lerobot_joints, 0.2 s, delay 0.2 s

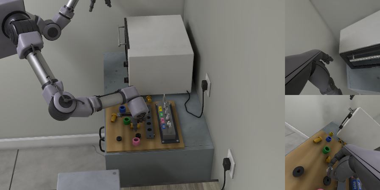R joints -8 56 90 90 -64 -65, 390 -492 46, -1 0 -100, 57 82 0, 1, tips 15 35 125, 21 58 126, 5 43 69, -12 41 61, -27 39 55. L joints 44 -13 97 -14 -103 -2, 616 192 327, 0 0 -100, -100 0 0, 96, tips 15 12 123, 26 -105 124, 5 -106 125, -16 -106 122, -40 -102 103. Torso joints 697. Base. Camera -442 -1766 1354, 45 66 -59, 82 -57 0
{"right_j1.pos": -7.7, "right_j2.pos": 56.2, "right_j3.pos": 89.9, "right_j4.pos": 89.7, "right_j5.pos": -63.6, "right_j6.pos": -65.3, "right_grip.pos": 1, "right_thumb_x.pos": 14.5, "right_thumb_y.pos": 35.2, "right_thumb_z.pos": 124.8, "right_index_x.pos": 21.4, "right_index_y.pos": 58.2, "right_index_z.pos": 126.5, "right_middle_x.pos": 5.0, "right_middle_y.pos": 43.4, "right_middle_z.pos": 68.6, "right_ring_x.pos": -11.5, "right_ring_y.pos": 41.1, "right_ring_z.pos": 61.2, "right_little_x.pos": -27.3, "right_little_y.pos": 38.6, "right_little_z.pos": 55.2, "left_j1.pos": 43.6, "left_j2.pos": -13.5, "left_j3.pos": 96.7, "left_j4.pos": -13.8, "left_j5.pos": -103.1, "left_j6.pos": -1.6, "left_grip.pos": 100, "left_thumb_x.pos": 15.0, "left_thumb_y.pos": 12.0, "left_thumb_z.pos": 123.1, "left_index_x.pos": 25.9, "left_index_y.pos": -105.4, "left_index_z.pos": 124.4, "left_middle_x.pos": 5.0, "left_middle_y.pos": -106.2, "left_middle_z.pos": 125.3, "left_ring_x.pos": -16.1, "left_ring_y.pos": -106.3, "left_ring_z.pos": 121.7, "left_little_x.pos": -39.7, "left_little_y.pos": -102.0, "left_little_z.pos": 103.2, "t1.pos": 696.7, "forward.pos": 0.0, "left.pos": 0.0, "turn_left.pos": 0.0}

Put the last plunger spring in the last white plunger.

{"right_j1.pos": 1.7, "right_j2.pos": 52.8, "right_j3.pos": 84.3, "right_j4.pos": 80.8, "right_j5.pos": -62.7, "right_j6.pos": -51.0, "right_grip.pos": 0, "right_thumb_x.pos": 15.6, "right_thumb_y.pos": 40.0, "right_thumb_z.pos": 123.2, "right_index_x.pos": 21.4, "right_index_y.pos": 52.2, "right_index_z.pos": 124.7, "right_middle_x.pos": 5.0, "right_middle_y.pos": 43.3, "right_middle_z.pos": 69.1, "right_ring_x.pos": -11.4, "right_ring_y.pos": 40.7, "right_ring_z.pos": 61.3, "right_little_x.pos": -27.1, "right_little_y.pos": 38.7, "right_little_z.pos": 55.1, "left_j1.pos": 43.6, "left_j2.pos": -13.5, "left_j3.pos": 96.7, "left_j4.pos": -13.7, "left_j5.pos": -103.1, "left_j6.pos": -1.6, "left_grip.pos": 100, "left_thumb_x.pos": 15.0, "left_thumb_y.pos": 12.0, "left_thumb_z.pos": 123.1, "left_index_x.pos": 25.9, "left_index_y.pos": -105.4, "left_index_z.pos": 124.4, "left_middle_x.pos": 5.0, "left_middle_y.pos": -106.2, "left_middle_z.pos": 125.3, "left_ring_x.pos": -16.1, "left_ring_y.pos": -106.3, "left_ring_z.pos": 121.7, "left_little_x.pos": -39.7, "left_little_y.pos": -102.0, "left_little_z.pos": 103.2, "t1.pos": 696.7, "forward.pos": -0.1, "left.pos": 0.0, "turn_left.pos": 0.0}
